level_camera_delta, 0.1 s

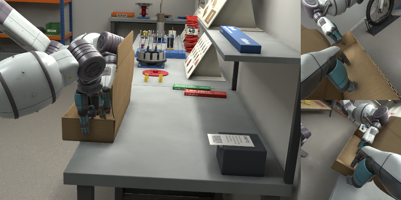R -172 429 1129, 0 100 -1, 8 1 100, 17, tips 22 34 152, 23 87 154, 9 54 88. L -141 458 1335, 8 100 -1, 4 1 100, 45, tips 21 -13 153, 21 -102 154, 8 -54 90. Base. Camera 1221, 1 29 96, 100 -4 0

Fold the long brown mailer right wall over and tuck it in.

R502502496504500499496t500501500i501494499m500500501 L500513501499500501498t501497500i500501500m500500500 B500500500
